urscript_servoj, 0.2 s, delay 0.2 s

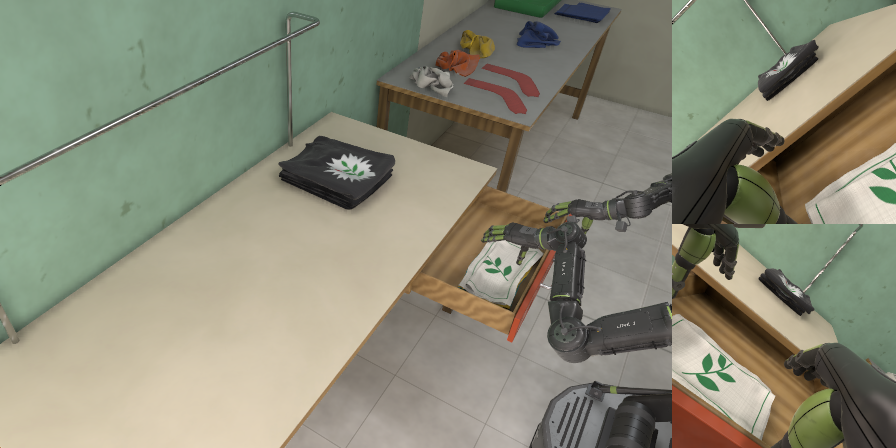R joints 40 57 -56 142 13 -80 68, 426 -177 866, 34 3 -94, 94 8 34, 96, tips 15 -12 123, 21 106 124, 4 106 125, -13 107 121, -28 101 104. L joints 52 20 -61 108 7 -84 60, 550 20 866, 34 -3 -94, -94 8 -34, 96, tips 15 12 123, 21 -104 125, 4 -107 125, -13 -107 121, -28 -104 102. Torso joints 338. Base. Camera 318 1361 1968, 41 -66 -63, -84 -55 3
servoj([0.6898, 1.0007, -0.9797, 2.4791, 0.2289, -1.3951, 1.1842]) # right
rq_move(0) # right
set_thumb([0.015, -0.012, 0.123]) # right
set_index([0.021, 0.106, 0.124]) # right
set_middle([0.004, 0.106, 0.125]) # right
set_ring([-0.013, 0.107, 0.121]) # right
set_little([-0.028, 0.101, 0.104]) # right
servoj([0.9151, 0.3423, -1.0725, 1.8768, 0.1216, -1.4720, 1.0511]) # left
rq_move(0) # left
set_thumb([0.015, 0.012, 0.123]) # left
set_index([0.021, -0.104, 0.125]) # left
set_middle([0.004, -0.107, 0.125]) # left
set_ring([-0.013, -0.107, 0.121]) # left
set_little([-0.028, -0.104, 0.102]) # left
set_torso([0.338])
set_base([0.000, 0.000, 0.0000])

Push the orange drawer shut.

servoj([0.6329, 1.0249, -0.9925, 2.4850, 0.1189, -1.3506, 1.2190]) # right
rq_move(32) # right
set_thumb([0.015, -0.001, 0.125]) # right
set_index([0.021, 0.095, 0.126]) # right
set_middle([0.004, 0.098, 0.126]) # right
set_ring([-0.013, 0.100, 0.121]) # right
set_little([-0.028, 0.095, 0.107]) # right
set_index([0.021, -0.106, 0.125]) # left
set_ring([-0.013, -0.106, 0.122]) # left
